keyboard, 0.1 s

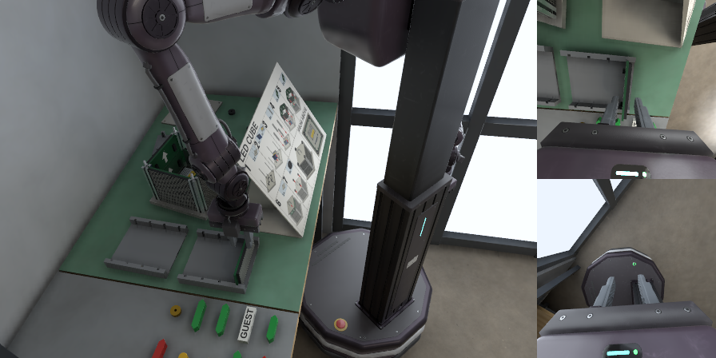R 479 1132 954, 0 100 0, 60 0 -80, 40. L -128 794 568, 0 100 0, 98 0 -22, 28. Base. Camera 1724, -6 72 69, 100 8 0

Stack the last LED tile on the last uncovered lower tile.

L> d1 f7
